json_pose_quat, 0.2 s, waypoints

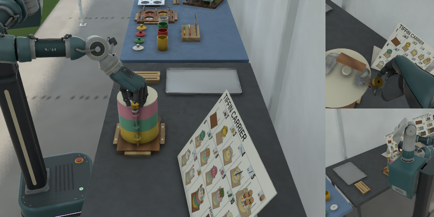R 383 -534 201, 0 0 -100, 91 -40 0, 15, tips 14 25 125, 15 67 126, 6 45 69, -10 42 61, -21 41 56. Base. Camera 250 -1507 867, 18 80 -58, 97 -23 -1
{"arm": {"position": [0.383, -0.534, 0.201], "rotation": [0.002, -0.838, -0.546, 0.001], "gripper": 0.015, "thumb": [0.014, 0.025, 0.125], "index": [0.015, 0.067, 0.126], "middle": [0.006, 0.045, 0.069], "ring": [-0.010, 0.042, 0.061], "little": [-0.021, 0.041, 0.056]}, "base": [0.000, 0.000, 0.000]}

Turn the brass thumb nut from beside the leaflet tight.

{"arm": {"position": [0.383, -0.534, 0.202], "gripper": 0.010, "thumb": [-0.002, 0.031, 0.124], "index": [0.032, 0.061, 0.125], "little": [-0.022, 0.041, 0.055]}, "base": [0.001, 0.000, 0.001]}
